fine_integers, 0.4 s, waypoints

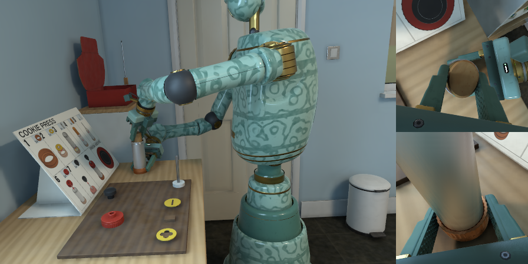R 533 -9 17, 35 82 -46, 92 -40 -1, 58. L 533 -4 151, 35 -37 -86, -71 -70 1, 33. Base. Camera 373 1099 431, -7 -97 -25, -99 9 -5
53300,-936,1716,-19110,-12398,-11509,5830,53255,-427,15103,26224,-10976,7134,3319,0,0,0

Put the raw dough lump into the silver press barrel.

53312,-941,1677,-19129,-12374,-11483,4835,53295,-391,15035,26226,-10966,7135,5518,3,-9,2
